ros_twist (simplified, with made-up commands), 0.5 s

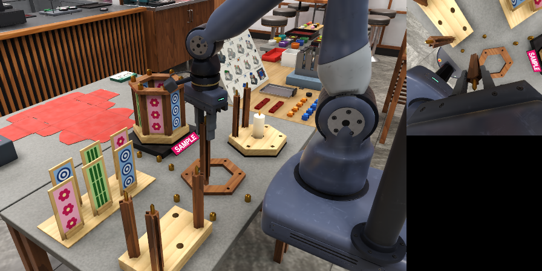R 360 68 236, -1 1 -100, 95 -32 -1, 31. Base. Camera -20 666 628, 47 -73 -49, -84 -54 -1

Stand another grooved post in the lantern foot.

twist: {linear: {x: -0.030, y: -0.228, z: 0.001}, angular: {x: 0.00, y: -0.01, z: -0.37}}
gripper: {position: 0.000}
cmd_vel: {linear: {x: 0.000, y: 0.000}, angular: {z: 0.000}}
